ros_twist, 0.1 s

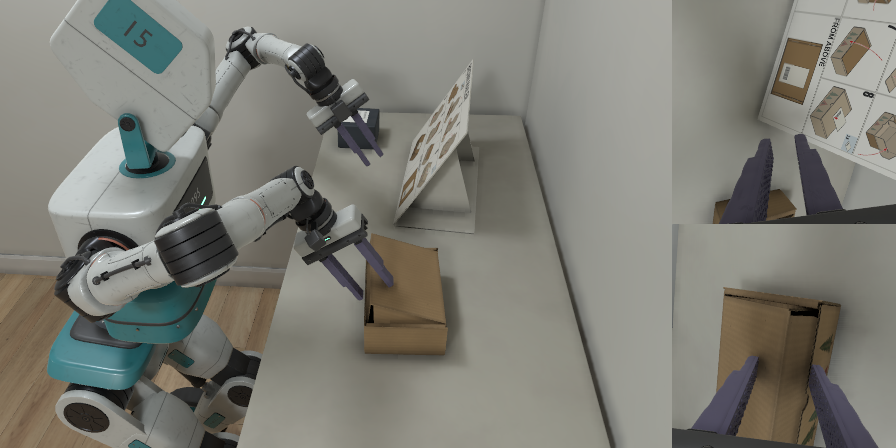R 488 -56 104, 53 3 -84, -84 -5 -54, 56. L 460 295 184, 53 2 -85, 79 37 49, 25. Base. Camera 548 -935 893, -11 80 -59, 99 12 -3

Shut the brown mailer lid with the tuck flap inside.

right_twist: {linear: {x: -0.018, y: 0.000, z: -0.024}, angular: {x: -0.07, y: 0.91, z: 0.01}}
right_gripper: {position: 0.065}
left_twist: {linear: {x: -0.111, y: 0.260, z: -0.018}, angular: {x: 0.16, y: -0.24, z: -0.21}}
left_gripper: {position: 0.025}
cmd_vel: {linear: {x: 0.000, y: 0.000}, angular: {z: 0.00}}
